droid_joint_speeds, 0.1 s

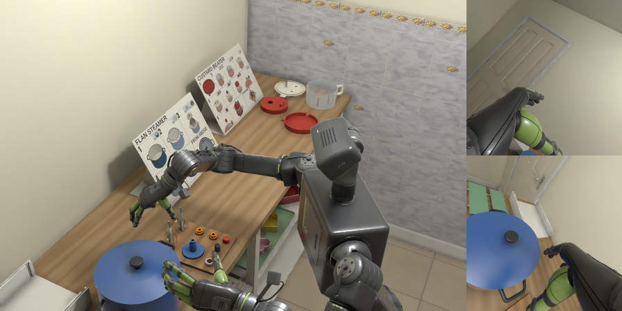R joints 77 36 -52 102 52 -100 44, 547 -173 247, 1 -6 -100, 100 7 0, 96, tips 15 -12 123, 24 106 124, 6 107 125, -10 40 66, -22 39 59. L joints 44 39 19 117 78 -68 74, 463 266 500, 33 -94 0, -92 -32 -24, 96, tips 15 12 123, 21 -106 124, 4 -106 125, -13 -107 122, -28 -104 102. Torso joints 442. Base. Camera 516 1124 1400, -13 -80 -58, -99 16 1

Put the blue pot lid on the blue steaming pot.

[0.00, 0.02, 0.01, 0.02, 0.01, -0.01, 0.00, 0.00, 0.000, 0.000, 0.000, 0.000, 0.000, 0.000, 0.000, 0.000, 0.000, 0.000, 0.000, 0.000, 0.000, 0.000, 0.000, 0.00, 0.00, 0.00, 0.00, 0.00, 0.00, 0.00, 0.00, 0.000, 0.000, 0.000, 0.000, 0.000, 0.000, 0.000, 0.000, 0.000, 0.000, 0.000, 0.000, 0.000, 0.000, 0.000, 0.000, 0.000, 0.000, 0.00]
